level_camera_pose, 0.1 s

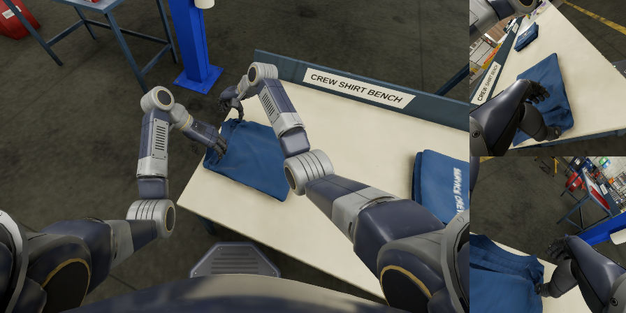R -12 597 532, 5 100 -2, -82 6 58, 66, tips 15 6 124, 21 87 125, 4 87 125, -12 88 122, -28 89 109. L -89 597 352, 4 100 -2, -98 4 19, 67, tips 15 -6 124, 21 -87 125, 4 -87 125, -13 -88 122, -27 -86 110. Base. Head 0 60. Camera 685, 0 87 49, 100 0 0
R497649383505600498418506558066t500500500i500500500m500500500r500500500l500500500 L478649338504600498402504519067t500500500i500500500m500500500r500500500l500500500 B500500500 E500500

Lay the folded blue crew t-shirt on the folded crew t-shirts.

R497655383504600499418504557072t500497500i500503500m500503500r500503500l500502499 L478655338504600498402505519072t500503500i500497500m500497500r500497500l499494498
